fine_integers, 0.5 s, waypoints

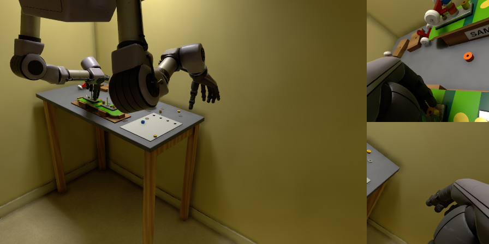R 306 -329 1006, 0 0 -100, 100 0 0, 96, tips 15 -12 123, 26 105 124, 5 106 125, -16 106 122, -40 102 103. L 317 326 848, -8 9 -99, -74 -67 0, 10, tips 15 -35 125, 22 -60 125, 5 -59 126, -11 -40 66, -27 -37 59. Base. Camera -499 -775 1348, 76 48 -43, 57 -82 8
30627,-32935,100585,-22214,-22214,2,9600,1502,-1205,12306,2592,10542,12444,500,10633,12532,-1610,10618,12174,-3972,10202,10319,31689,32628,84765,-28175,12583,1735,979,1464,-3473,12494,2159,-5993,12526,500,-5912,12565,-1128,-3980,6592,-2701,-3743,5921,0,0,0

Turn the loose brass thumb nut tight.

30640,-32934,100593,-22214,-22218,2,9600,1499,-1201,12307,2591,10539,12445,500,10631,12533,-1610,10615,12175,-3972,10200,10320,31627,32643,84721,-23545,19570,1540,0,1612,-4814,12099,2133,-5438,12426,500,-5205,12356,-1128,-3980,6393,-2708,-3742,5859,0,-4,0
